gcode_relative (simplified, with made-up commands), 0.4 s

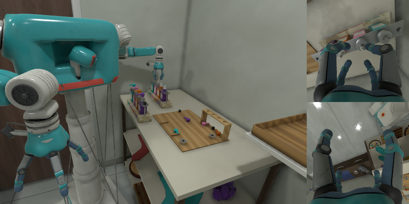R 484 -202 214, 0 0 -100, 0 100 0, 126, tips 0 -73 123, 72 0 123, 0 72 123, -72 0 123. L -94 676 191, -1 0 -100, -100 -7 1, 48, tips 0 30 123, 31 0 123, 0 -31 123, -31 0 123. Base. Camera 867 -232 542, -68 62 -40, 66 75 4

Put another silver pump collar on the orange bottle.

T2 G91 G1 X81.3 Y-47.0 Z27.5 A0.0 B-0.5 C2.9 S48.0
